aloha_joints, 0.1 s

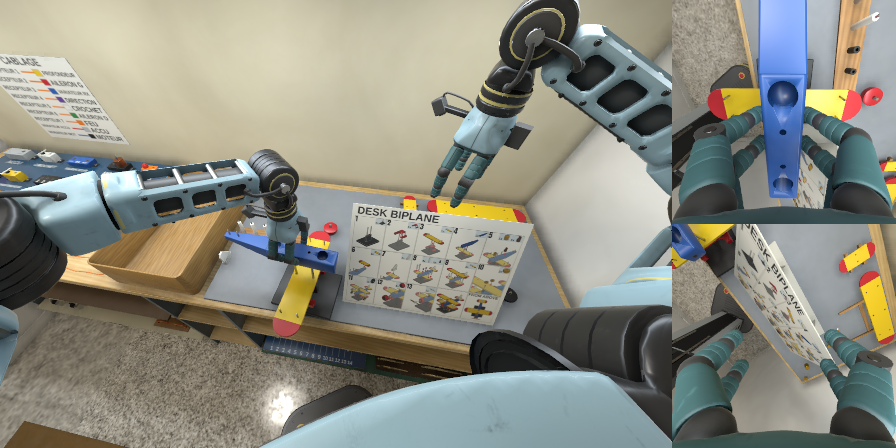R joints 109 85 -82 119 -75 112 -80, 362 -360 413, 0 0 -100, 46 -89 0, 84, tips 19 -50 131, 19 50 131, -19 50 131, -19 -50 131. L joints 97 6 -106 82 -80 76 38, 451 -41 227, -2 0 -100, 81 -59 -1, 33, tips 19 24 130, 19 -25 131, -19 -25 131, -19 24 130. Torso joints 855. Base. Head -21 50. Camera 126 -29 700, 59 -22 -77, -35 -94 0
[1.696, 0.102, -1.857, 1.436, -1.392, 1.322, 0.658, 0.29, 0.019, 0.024, 0.130, 0.019, -0.025, 0.131, -0.019, -0.025, 0.131, -0.019, 0.024, 0.130, 1.900, 1.478, -1.436, 2.079, -1.311, 1.950, -1.394, 0.75, 0.019, -0.050, 0.131, 0.019, 0.050, 0.131, -0.019, 0.050, 0.131, -0.019, -0.050, 0.131, 0.855, 0.000, 0.000, 0.000, -0.361, 0.880]

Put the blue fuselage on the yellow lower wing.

[1.693, 0.099, -1.859, 1.433, -1.395, 1.320, 0.659, 0.16, 0.019, -0.004, 0.118, 0.019, 0.019, 0.104, -0.019, 0.019, 0.105, -0.019, -0.017, 0.107, 1.900, 1.478, -1.437, 2.079, -1.311, 1.950, -1.395, 0.75, 0.019, -0.050, 0.131, 0.019, 0.050, 0.131, -0.019, 0.050, 0.131, -0.019, -0.050, 0.131, 0.855, 0.000, 0.000, 0.000, -0.361, 0.880]
